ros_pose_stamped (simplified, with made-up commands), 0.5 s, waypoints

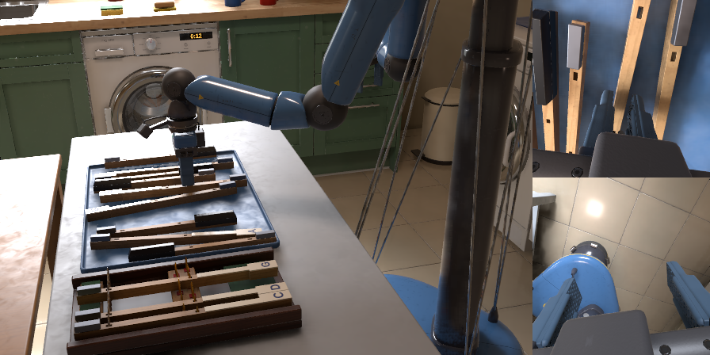R 221 -519 55, 0 0 -100, -48 -88 0, 94. L 521 262 41, 0 0 -100, -49 87 0, 18. Base. Camera -57 1472 658, 27 -86 -42, -96 -29 -2
right_pose: {position: {x: 0.2210, y: -0.5191, z: 0.0553}, orientation: {x: -0.969, y: 0.245, z: 0.000, w: 0.001}}
right_gripper: {position: 0.0940}
left_pose: {position: {x: 0.5211, y: 0.2619, z: 0.0415}, orientation: {x: 0.256, y: -0.967, z: 0.001, w: 0.001}}
left_gripper: {position: 0.0183}
base: {forward: 0.0000, left: 0.0000, turn_left: 0.000}

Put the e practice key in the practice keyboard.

right_pose: {position: {x: 0.2210, y: -0.5193, z: 0.0554}, orientation: {x: -0.969, y: 0.245, z: 0.000, w: 0.001}}
left_pose: {position: {x: 0.5216, y: 0.2619, z: 0.0290}, orientation: {x: 0.256, y: -0.967, z: 0.001, w: 0.001}}
